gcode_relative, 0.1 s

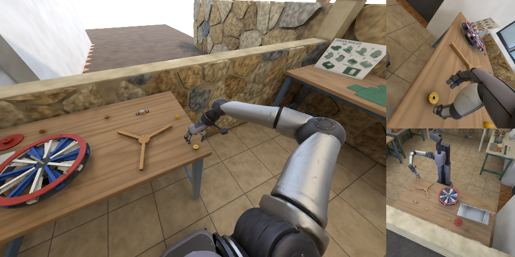R 464 -215 59, -1 0 -100, 28 96 0, 48, tips 13 9 105, 20 70 106, 5 70 106, -9 33 55. Base. Head -26 46. Camera 124 -37 539, 63 -30 -72, -43 -90 0

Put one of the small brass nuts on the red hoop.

G91 G1 X-0.1 Y0.3 Z-0.3 A0.0 B0.0 C0.0 S48.1
